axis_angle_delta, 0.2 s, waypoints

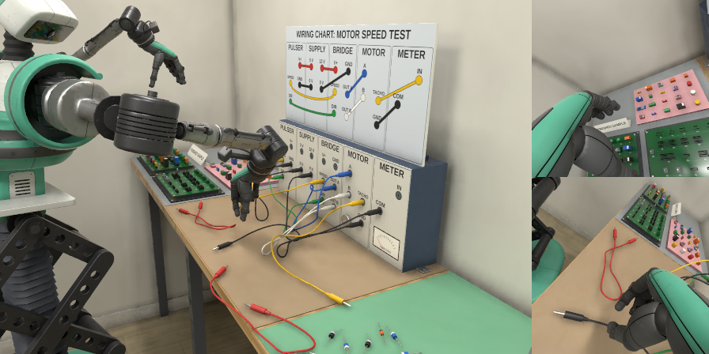R 369 -385 78, -12 0 -99, 31 95 -4, 7, tips 15 31 124, 15 63 125, 6 43 74, -10 40 66, -22 39 60. L 512 113 353, 0 0 -100, -100 0 0, 96, tips 15 12 123, 21 -106 124, 4 -106 125, -13 -107 122, -28 -104 102. Base. Camera -320 -1164 510, 67 67 -31, 70 -71 -1

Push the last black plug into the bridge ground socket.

right position: -1.0 0.2 -0.6; rotation: 0.09 -0.04 1.00 10.8; gripper: 0.8; thumb: 0.0 -0.1 0.0; index: 0.0 0.0 0.0; middle: 0.0 0.0 0.0; ring: 0.0 0.0 0.0; little: 0.0 0.0 0.0
left position: 0.0 0.0 0.0
base: 0.0 0.0 0.0
